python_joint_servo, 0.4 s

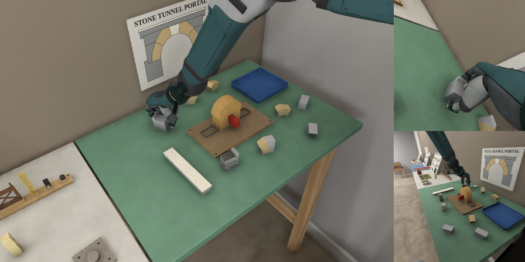R joints 27 80 69 -12 -10, 675 -299 29, 5 -15 -99, 95 -31 9, 34, tips 15 13 125, 16 80 126, 6 44 72. Torso joints 869. Base. Camera 360 356 655, 22 -69 -69, -97 -25 -5
arm.servo_j([0.466, 1.400, 1.213, -0.218, -0.182])
arm.gripper.move(0.034)
arm.move_thumb(0.015, 0.013, 0.125)
arm.move_index(0.016, 0.080, 0.126)
arm.move_middle(0.006, 0.044, 0.072)
torso.move(0.869)
base.move(0.000, 0.000, 0.000)

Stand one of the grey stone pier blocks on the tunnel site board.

arm.servo_j([0.456, 1.382, 1.188, -0.119, -0.306])
arm.gripper.move(0.036)
arm.move_thumb(0.016, 0.011, 0.125)
arm.move_index(0.016, 0.082, 0.126)
arm.move_middle(0.006, 0.044, 0.073)
